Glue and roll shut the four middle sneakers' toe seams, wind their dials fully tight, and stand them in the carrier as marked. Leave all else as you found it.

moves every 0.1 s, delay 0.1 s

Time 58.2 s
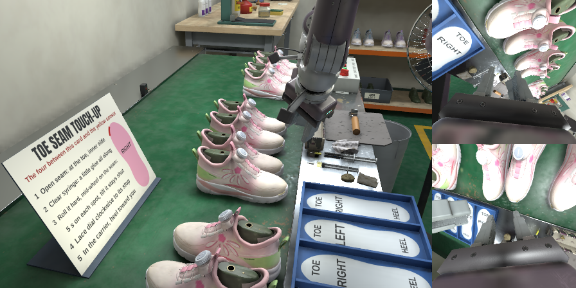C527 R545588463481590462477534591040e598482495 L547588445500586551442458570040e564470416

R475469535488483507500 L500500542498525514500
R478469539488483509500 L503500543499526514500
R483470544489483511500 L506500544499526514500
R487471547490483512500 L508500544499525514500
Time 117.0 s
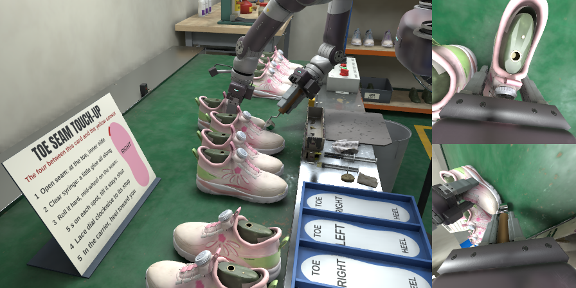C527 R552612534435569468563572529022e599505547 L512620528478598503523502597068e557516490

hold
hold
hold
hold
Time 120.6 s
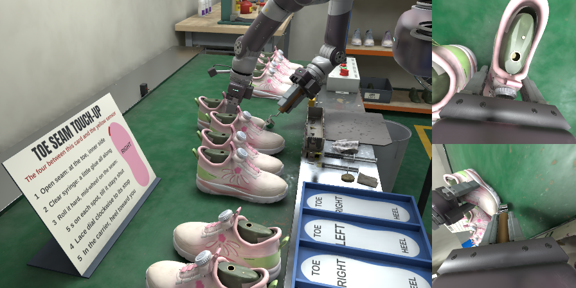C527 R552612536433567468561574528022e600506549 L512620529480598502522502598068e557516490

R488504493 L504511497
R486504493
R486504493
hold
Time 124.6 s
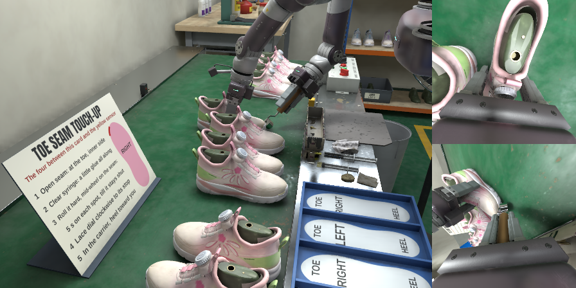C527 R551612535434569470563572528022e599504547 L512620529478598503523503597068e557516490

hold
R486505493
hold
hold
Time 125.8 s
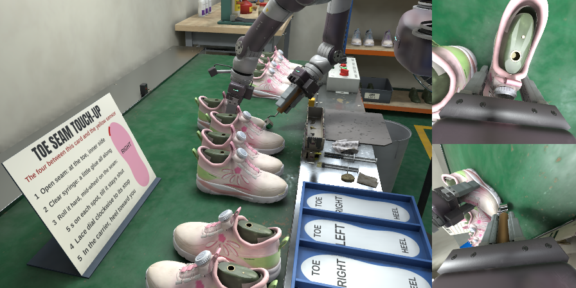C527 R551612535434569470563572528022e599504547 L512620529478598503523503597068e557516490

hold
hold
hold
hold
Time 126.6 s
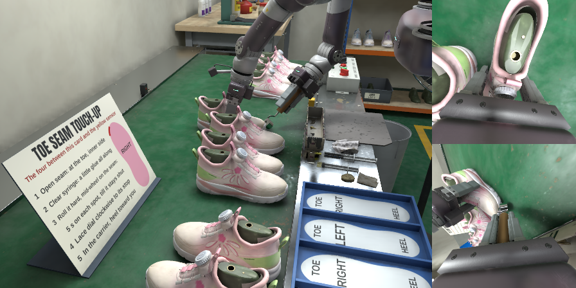C527 R551612535434569470563572528022e599504547 L512620529478598503523503597068e557516490

hold
hold
R497502499499499501500
R498502499498499502500
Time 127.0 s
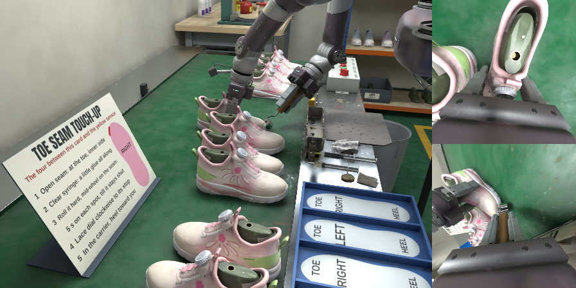C527 R551612535434569470563572528022e600504547 L512620529478598503523503597068e557516490

R504502500498499502500
R509501501
R506501500499499500500
R499501497
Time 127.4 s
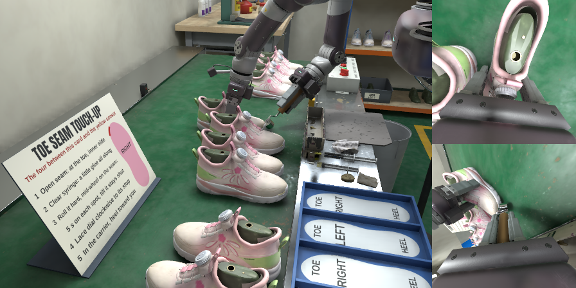C527 R553612536433567468561574527022e601506549 L512620529479598503522502598068e557516490

R492502494
R489502493
R489502494
R487503494
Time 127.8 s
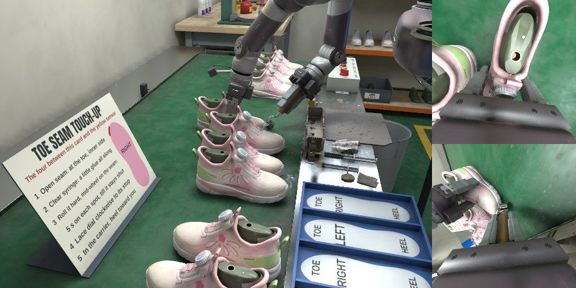C527 R552612534434568468562574528022e600505548 L512620529479598502521502598068e557516490

hold
hold
hold
R486504498
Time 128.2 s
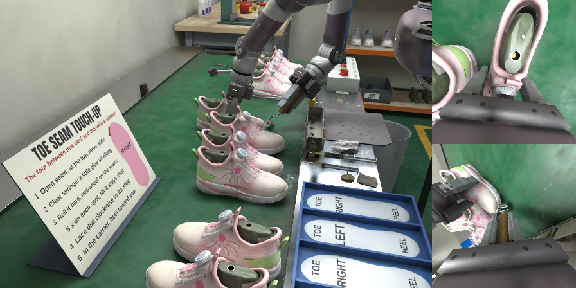C527 R552612534435568467562573528022e600505547 L512620529478598502522503598068e557516490

hold
hold
hold
R486504497
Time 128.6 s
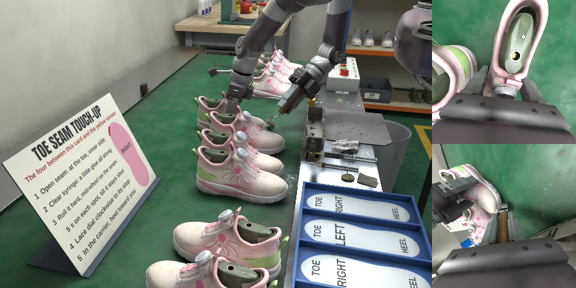C527 R552612534435568467562573528022e599505547 L512620529478598502522503598068e557517490

R485504497
hold
hold
R484504497
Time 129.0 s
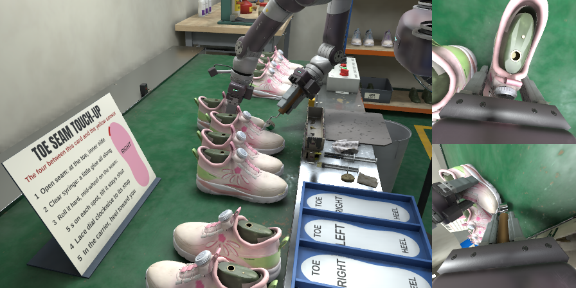C527 R552612534435569467563573528022e599505547 L512620529478598502522503598068e557517490

hold
hold
hold
hold
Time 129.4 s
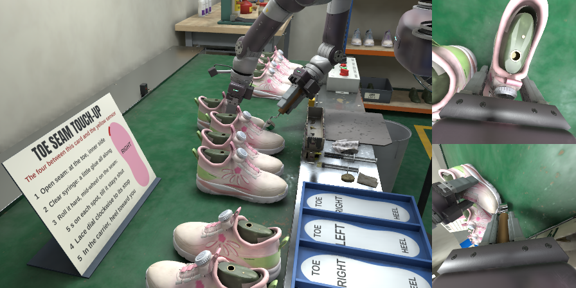C527 R552612534435569467563572528022e599504547 L512620529478598502522503598068e557517490

hold
hold
hold
hold
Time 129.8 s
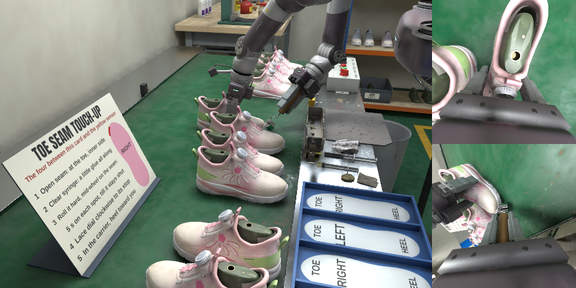C527 R552612534436569467563572528022e599504547 L512620529478598502522503598068e557517490

hold
hold
hold
R484504497
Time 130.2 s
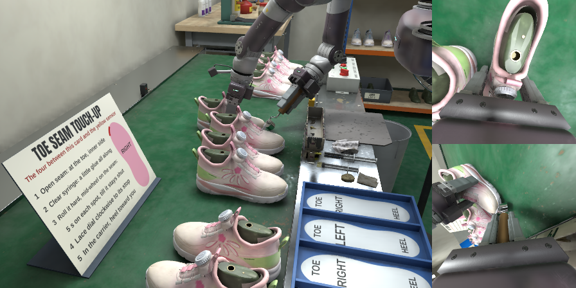C527 R552612534436569467563572528022e599504547 L511620529478598502522503598068e557517490

hold
hold
hold
hold
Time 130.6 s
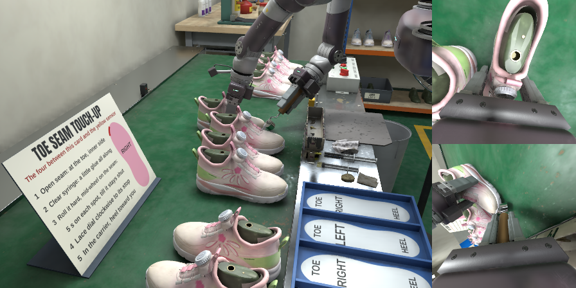C527 R552612534436569467563572529022e599504547 L511620529478598502522503597068e557517490

hold
hold
hold
hold
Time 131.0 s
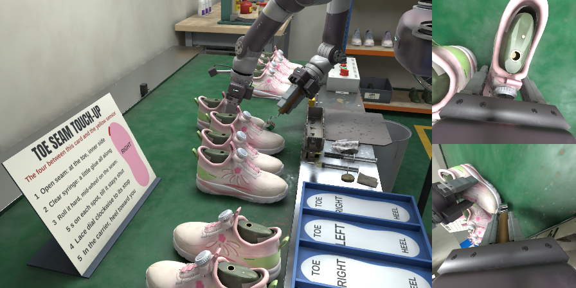C527 R552612534436569467563572529022e599504547 L511620529478598502522503597068e557517490

R484504496
hold
hold
hold
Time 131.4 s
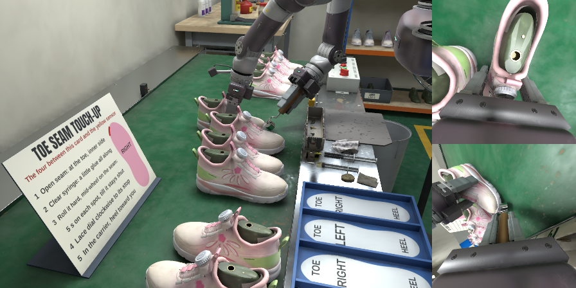C527 R552612533436569467563572529022e599504547 L511620529478598502522503597068e557517490

hold
hold
hold
hold
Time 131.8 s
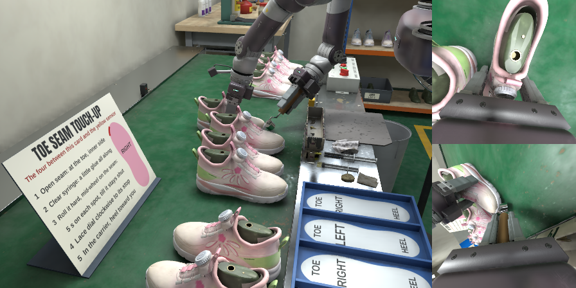C527 R552612533436569467563572529022e599504547 L511620529478598502522503597068e557517490

hold
hold
hold
hold
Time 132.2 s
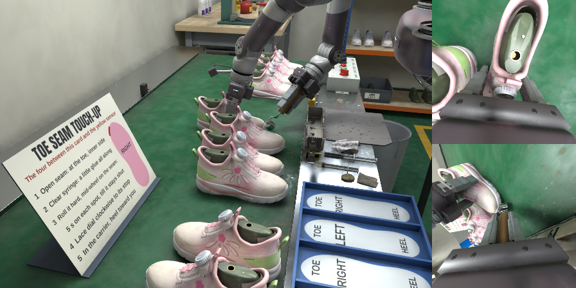C527 R552612533436569467563572529022e599504547 L511620529478598502522503597068e557517490

hold
hold
R483504498
hold
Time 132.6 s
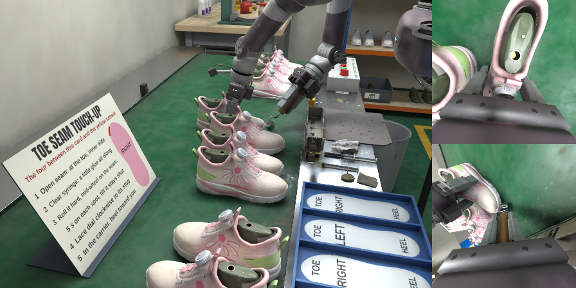C527 R552612533436569467563572529022e599504547 L511620529478598502522503597068e557517490

hold
hold
hold
hold
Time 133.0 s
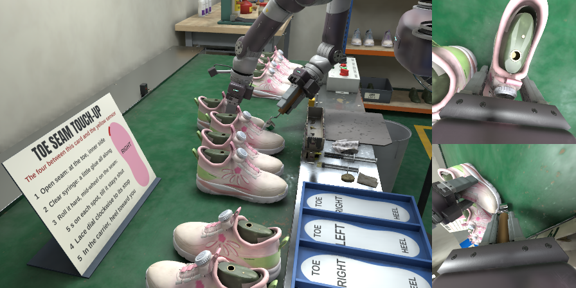C527 R552612533436569467563572528022e599504547 L511620529478598502522503597068e557517490

hold
hold
hold
hold
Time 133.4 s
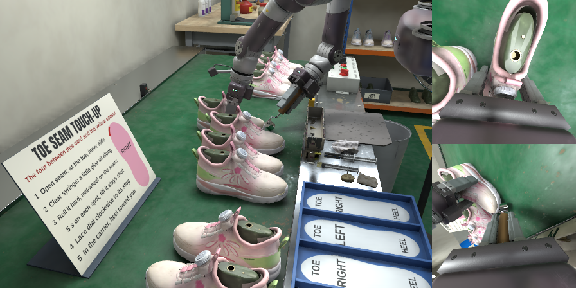C527 R552612533436569467563572528022e599504547 L511620529478598502522503597068e557517490

hold
hold
hold
hold
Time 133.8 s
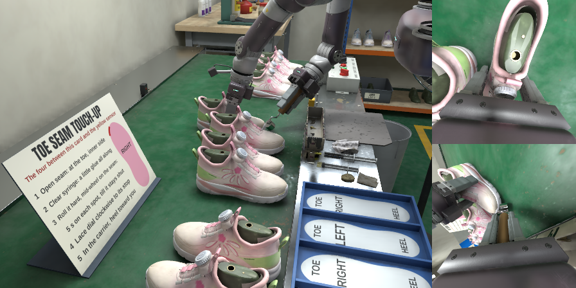C527 R552612533436569467563572528022e599504547 L511620529478598502522503597068e557517490

R487504499
R492502501
R499496504 L506510497
R506488507 L505508497
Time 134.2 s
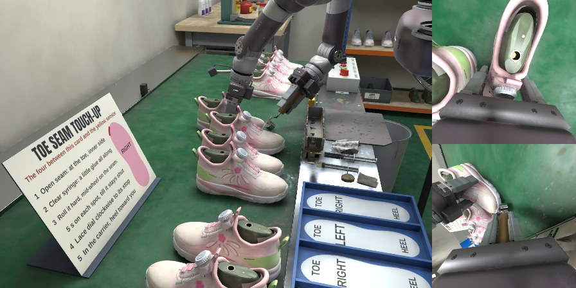C527 R552612534435568467563573528022e600504548 L511620529478598502522503597068e557516490

R511478506 L505505496
R512472505 L505503496
R507474502 L505501496
R504481500 L505500497500499499515
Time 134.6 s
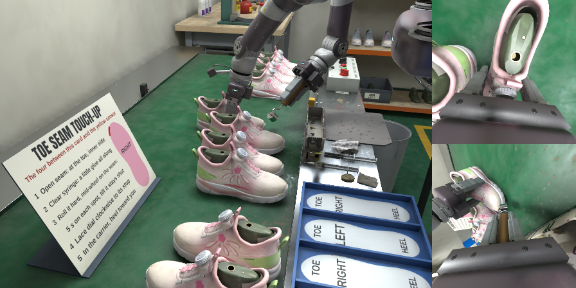C527 R555603537433567468562574528022e604495549 L511620529480598502521502598068e557515490

R502490499 L504499497
hold
hold
R501499500
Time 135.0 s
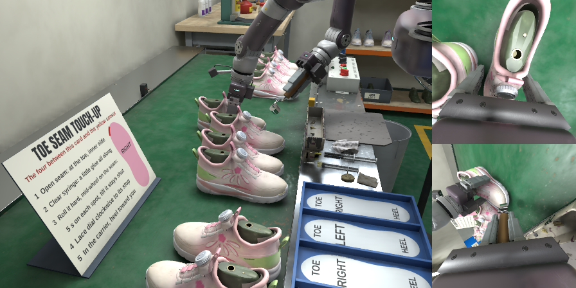C527 R556600537434567467561574528022e605493549 L513620528481598502520502598083e557514490

R502496502 L501496499
R505494506500500501500 L501491499501500501500
R510492516499499502500 L502483499501500505500
R514492525499499503500 L503476498502499509500
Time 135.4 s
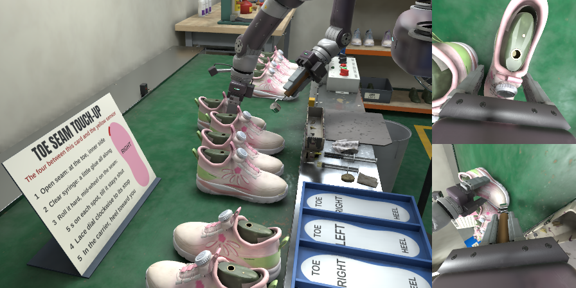C527 R557598539433567467561574528022e607491553 L513618528479598503520501598083e558510490

R518494534499499504500 L506470498503499515500
R520496538499499504500 L509468498504499519500
R520497538499499504500 L510468499505499521500
R517497533500499503500 L509471499505499520460
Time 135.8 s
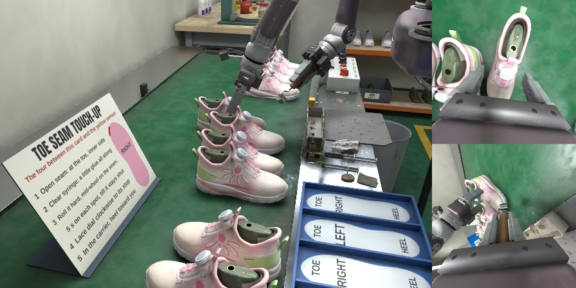C527 R565596554430562464556578527022e616493565 L515606528458591507519501598083e568498488

R512498524500499502500 L506478498503499515460
R508498515500500502500 L503485498502499510460
R503499507 L501493498501499506483
R501499501
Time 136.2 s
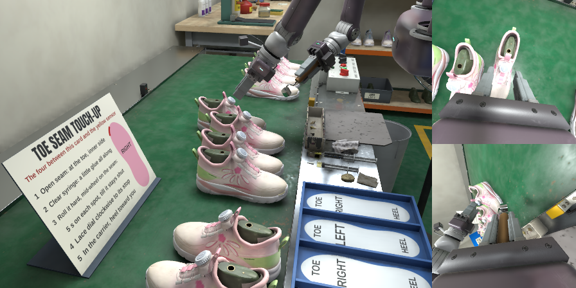C527 R569595564429560464553580527022e620494570 L518598527442581511518500598037e576497484

hold
L501499499
hold
R501499499
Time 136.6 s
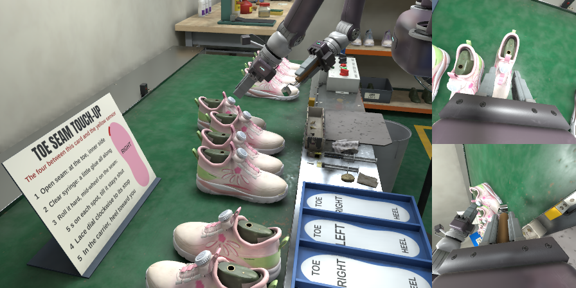C527 R569596564429560464553580527022e620494570 L518598527441580510517500599036e576497484

hold
hold
hold
hold
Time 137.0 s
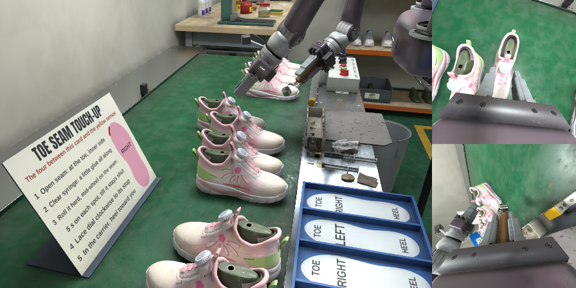C527 R569596564429560464553580527022e620494570 L518598527441580510517500599036e576497484

hold
R500498497
hold
R501498497
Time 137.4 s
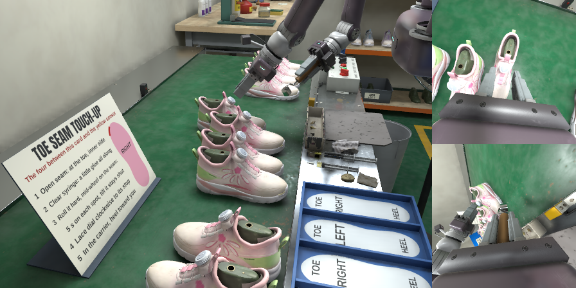C527 R569595563429560464553580527022e620494570 L518598527441580510517500599036e576497484

R501498498
hold
hold
L499500499505495499500
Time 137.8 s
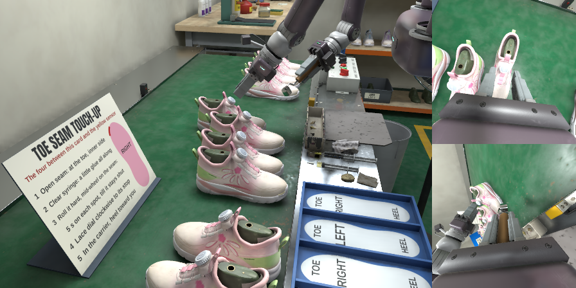C527 R569595563429560464553580527022e620493570 L518598527441580510517500599036e576497484

L498502499511488497500
L496505499520478495500
L495508499527469494500
L494509500528468494500
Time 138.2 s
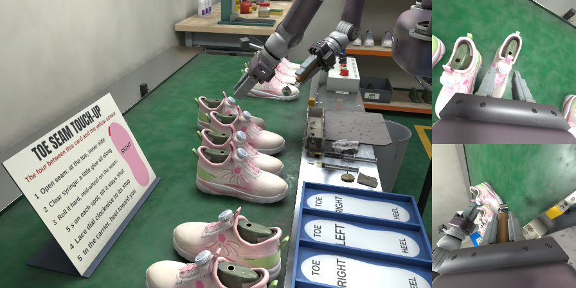C527 R569595563429560464553580527022e620493570 L516599528442581513493479598036e575501482

L494509500523474495500
L495508500514484497500
Re500501501 L497506500506493499486e500512497
L498503500e500507499
